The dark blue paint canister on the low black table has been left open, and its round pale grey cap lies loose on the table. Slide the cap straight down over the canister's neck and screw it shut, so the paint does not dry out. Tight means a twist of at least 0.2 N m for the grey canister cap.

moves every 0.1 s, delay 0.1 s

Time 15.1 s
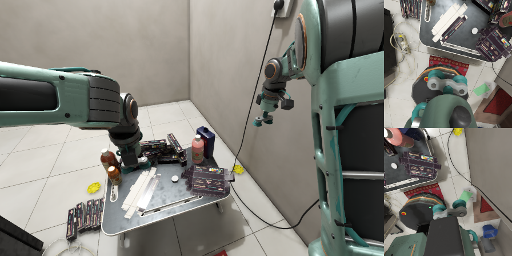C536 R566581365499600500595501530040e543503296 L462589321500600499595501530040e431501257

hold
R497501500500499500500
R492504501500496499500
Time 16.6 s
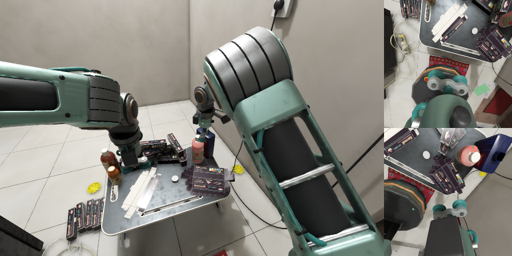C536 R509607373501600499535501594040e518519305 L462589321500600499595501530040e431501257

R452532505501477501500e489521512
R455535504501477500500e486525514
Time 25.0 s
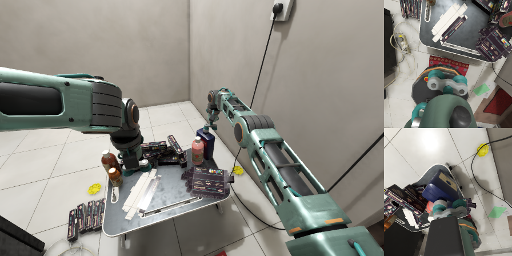C536 R526629421493600501600507503000e546571339 L462592321500600499595501530040e431502258

R500502500500500491500
R500502500500500492500
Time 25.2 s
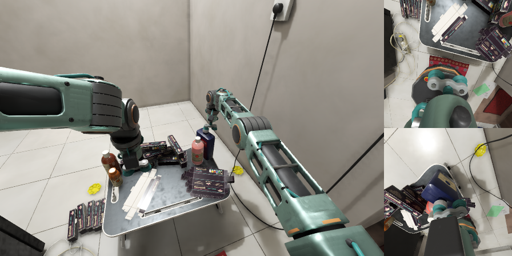C536 R526630421497600500600503503000e544574339 L462592321500600499595501530040e431502258

hold
hold
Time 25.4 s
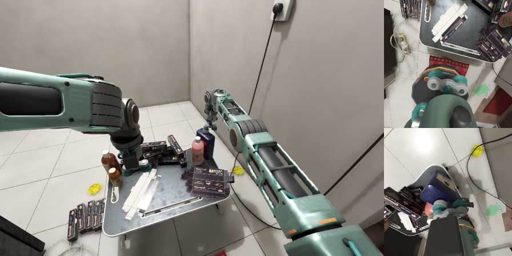C536 R526630421500600500600500503000e543576339 L462592321500600499595501530040e431502258

R500500499
hold
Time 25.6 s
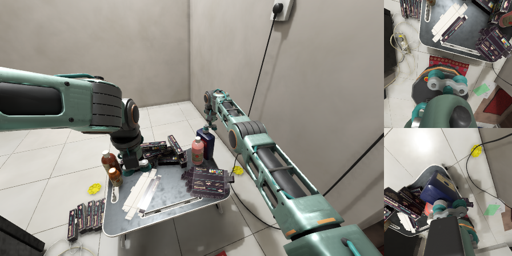C536 R526630421500600500600500503000e543576339 L462592321500600499595501530040e431502258

hold
R500502500
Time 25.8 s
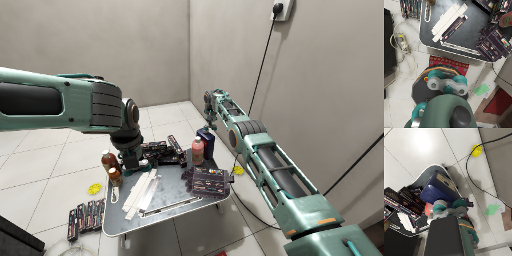C536 R526630421500600500600500503000e543575339 L462592321500600499595501530040e431502258

R501504500
R501505499
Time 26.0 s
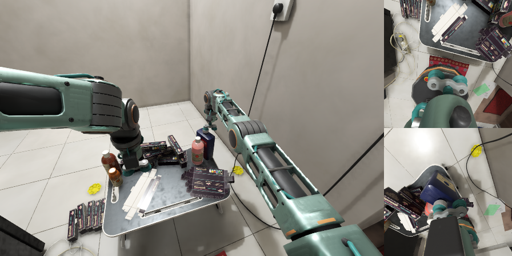C536 R526630421500600500600500503000e543577339 L462592321500600499595501530040e431502258

R500503499
R500504499500504496500
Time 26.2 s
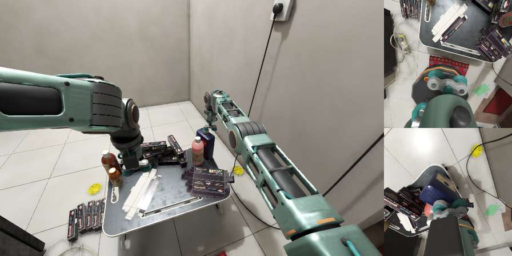C536 R526631421500600500600500503000e543576339 L462592321500600500595501530040e431502258

R501504498500509496500
R500505496500518496500
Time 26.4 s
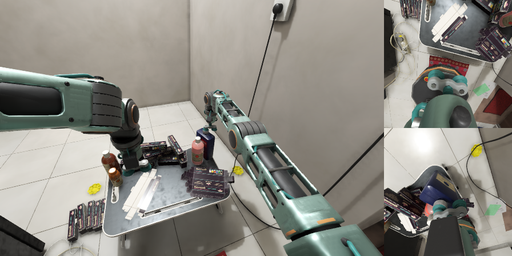C536 R526631421500600500600500499000e543574339 L462592321500600500595501530040e431502259

R500505494500526497500
R499505493500535497500
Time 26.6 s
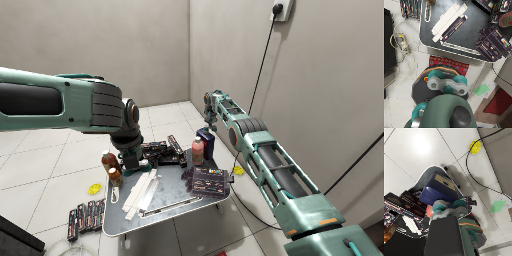C536 R526631420500600500599500483000e542569339 L462592321500600500595500530040e431502259

R497505492499543497500
R496505491499547497500
